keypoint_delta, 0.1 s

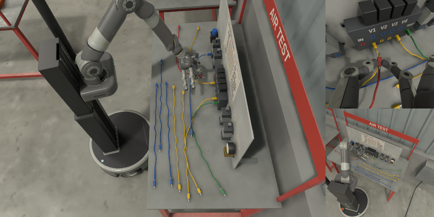R 125 1244 947, 58 76 -29, -42 -2 -91, 6, tips 0 -16 175, 30 126 156, 0 13 178, -30 126 155. Base. Camera 1368, -7 87 49, 100 8 0

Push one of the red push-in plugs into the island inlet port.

R516500500503500520514501529t500531483i500500500m500454469r500500500
